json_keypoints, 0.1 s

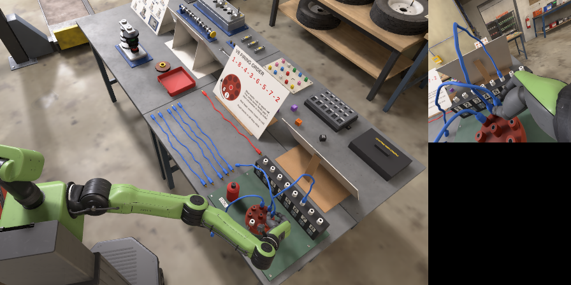R -32 -790 985, 83 4 -55, 0 -100 -8, 3, tips 16 34 124, 15 60 125, 7 46 62, -10 43 56. Base. Camera -457 -487 2113, 58 -10 -81, -16 -99 0
{"arm": {"points": [-131.3, -795.0, 1051.1, -31.5, -778.5, 985.6, -31.6, -801.8, 983.7], "thumb": [16.5, 34.5, 124.2], "index": [15.5, 60.0, 125.4], "middle": [6.8, 45.6, 62.4], "ring": [-10.1, 43.0, 55.7]}, "base": [0.0, 0.0, 0.000]}

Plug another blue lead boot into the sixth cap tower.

{"arm": {"points": [-131.9, -797.2, 1049.8, -31.9, -783.7, 984.1, -32.2, -803.6, 982.5], "thumb": [18.7, 53.9, 117.3], "index": [18.9, 41.3, 118.0], "middle": [6.6, 45.4, 61.8], "ring": [-10.0, 43.8, 54.9]}}
